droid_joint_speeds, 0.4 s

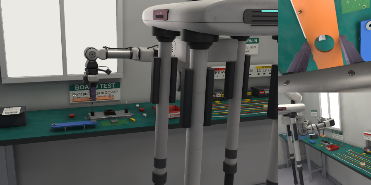R joints 8 98 -87 100 98 -92 2, 619 346 118, 0 -1 -100, -100 -1 0, 57. Torso joints 590. Base. Camera -941 554 520, 93 -27 -23, -28 -96 1

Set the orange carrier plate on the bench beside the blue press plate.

[-0.62, 0.02, -0.06, -0.57, 0.00, -0.02, 0.04, 0.57, 0.000, 0.000, 0.000, 0.000]
